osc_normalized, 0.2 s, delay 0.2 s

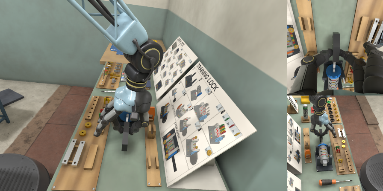R 712 -151 78, -8 2 -100, -98 18 8, 11, tips 0 -18 175, 30 95 176, 0 17 177, -30 95 176. Camera 637 -550 487, 24 80 -54, 97 -21 12

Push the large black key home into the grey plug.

[0.022, 0.112, 0.001, 0.000, 0.000, 0.000, 1.00, 0.000, 0.000, 0.000, 0.000, 0.000, 0.000, 0.000, 0.000, 0.000, 0.000, 0.000, 0.000]
